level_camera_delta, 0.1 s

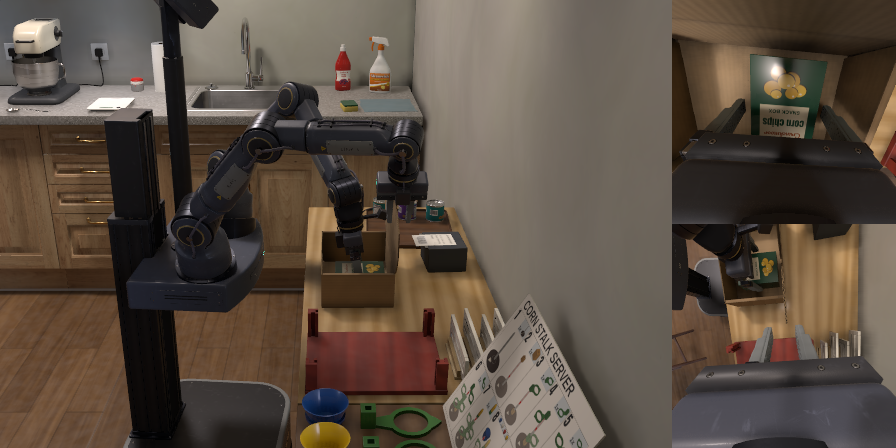R 148 650 1602, -1 93 37, 100 0 1, 32. L 65 878 1789, 17 99 0, 1 0 -100, 110. Base. Camera 938, 0 39 92, 100 0 0

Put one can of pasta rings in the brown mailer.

R500500500500500500500 L501487505500500499500 B500500500
